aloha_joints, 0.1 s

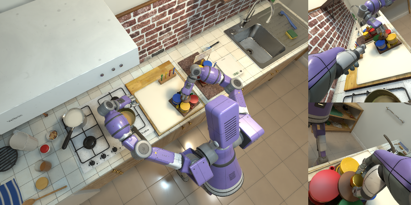R joints 105 37 -68 86 116 -92 -68, 475 -94 143, 0 1 -100, -48 87 1, 29, tips 15 26 124, 24 70 125, 6 69 124, -10 40 63. L joints 148 47 -119 46 -30 91 109, 558 333 299, 0 -10 -100, -31 95 -9, 0, tips 65 -95 80, 23 -80 105, 5 -84 111, -13 -79 106. Torso joints 442. Base. Camera 96 435 1411, 33 -21 -92, -53 -85 1
[2.578, 0.824, -2.085, 0.807, -0.526, 1.593, 1.904, 0.00, 0.065, -0.095, 0.080, 0.023, -0.080, 0.105, 0.005, -0.084, 0.111, -0.013, -0.079, 0.106, 1.836, 0.652, -1.195, 1.499, 2.033, -1.603, -1.182, 0.30, 0.015, 0.026, 0.124, 0.024, 0.070, 0.125, 0.006, 0.069, 0.124, -0.010, 0.040, 0.063, 0.442, 0.000, 0.000, 0.000]

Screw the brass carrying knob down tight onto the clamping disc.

[2.579, 0.824, -2.085, 0.808, -0.527, 1.592, 1.905, 0.00, 0.065, -0.095, 0.080, 0.023, -0.081, 0.105, 0.005, -0.085, 0.111, -0.014, -0.078, 0.106, 1.831, 0.673, -1.191, 1.528, 2.022, -1.566, -1.126, 0.14, 0.016, 0.037, 0.122, 0.023, 0.061, 0.124, 0.006, 0.063, 0.123, -0.010, 0.040, 0.061, 0.442, 0.000, 0.000, 0.000]
